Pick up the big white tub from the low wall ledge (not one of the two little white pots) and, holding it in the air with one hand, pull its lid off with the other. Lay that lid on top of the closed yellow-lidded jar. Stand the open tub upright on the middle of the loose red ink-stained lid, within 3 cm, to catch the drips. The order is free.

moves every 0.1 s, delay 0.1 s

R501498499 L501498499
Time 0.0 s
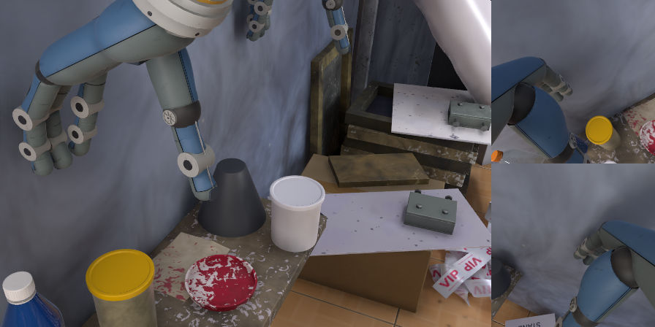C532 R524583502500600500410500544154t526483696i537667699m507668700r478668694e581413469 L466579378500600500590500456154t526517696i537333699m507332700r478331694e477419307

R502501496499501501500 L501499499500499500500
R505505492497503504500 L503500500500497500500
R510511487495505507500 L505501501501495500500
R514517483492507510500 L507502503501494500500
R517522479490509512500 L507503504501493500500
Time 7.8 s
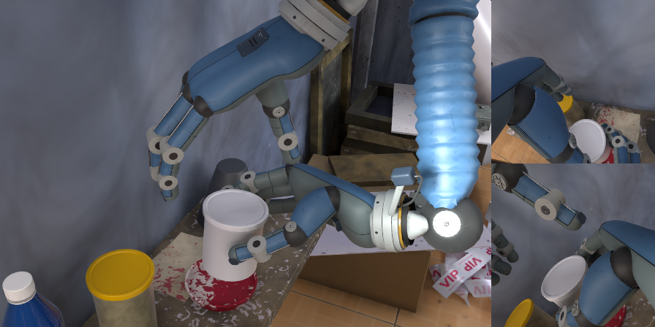C532 R494628409409534476474499597082t526520698i537628699m507629700r478625694e572523447 L493599410496600506597502525150t527513698i537338700m507336699r478336694e493482329

L507535500498500507500t500488500i500512500m500512500r500512500e528547504
L500533498500500503500t500490500i500512500m500512500r500512500e518535499
Rt503542492i500476497 L498530497t500489500i500511500m500512500r500512500e513531496
L499523498t500489500i500511500m500512500r500512500e510527494
L500516498t500490500i500511500m500512500r500512500e507523493
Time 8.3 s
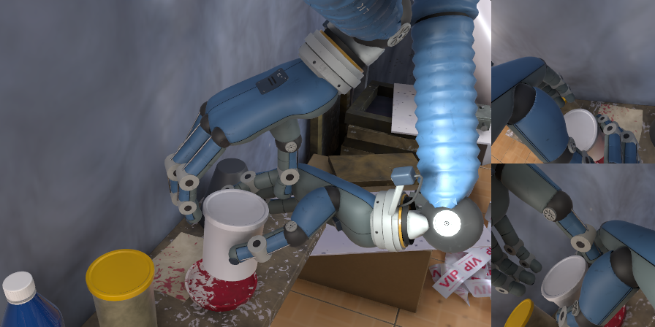C532 R494628409409534476474499597082t527520698i537628699m507629700r478625694e572523447 L495614411489599502596510525114t527496698i537357700m507356699r478355694e501498329

Lt500490500i500511500m500512500r500512500
L500503498t500490500i500503500m500511500r500511500
Lt500502500m499500500r500505500
Lt500485499i500509499m500504499
Lt501466496i500520498m500509498
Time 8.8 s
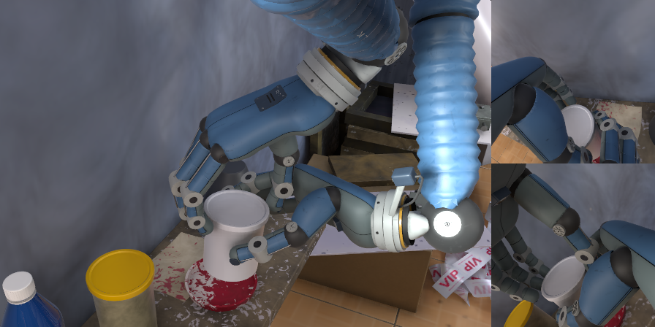C532 R495629409409534476474499597082t526520698i537628700m507629700r478625694e572524447 L495617411489599502596510524097t527488698i537365700m507365700r478371694e502501328

Lt502450493i499528497m501515498
Lt502453493m501515498
L501498499t502451491i499532496m501520497r500504500
L501495499
L501492499
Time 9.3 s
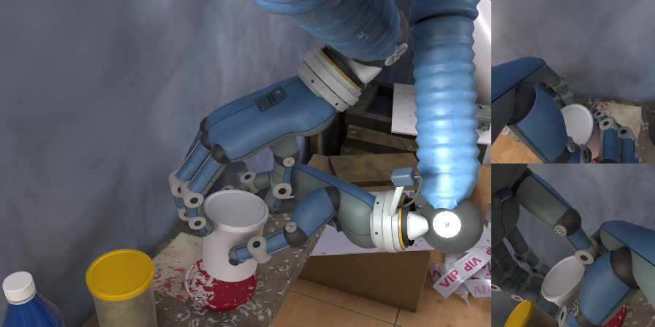C532 R494628409409534476475499597082t526520698i537628700m507629700r478625694e572524447 L495617411489599503596510525092t528483698i538367700m506365699r478372694e502501328

L501488499
L501485499
L502482499
L503480499
L502481499t501454492i498530496
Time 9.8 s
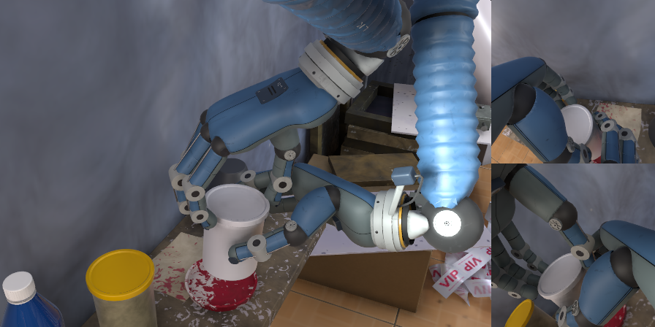C532 R494628409409534476475499597082t527520698i537628700m507628700r478624694e572524447 L495612411489599503596510524091t527483698i538368700m506364700r478374694e499498327

L502480500t501455492i498529496
L502480500t501456492
L502481500t502457493i498528497m502519497
L501486500
Lt502457493
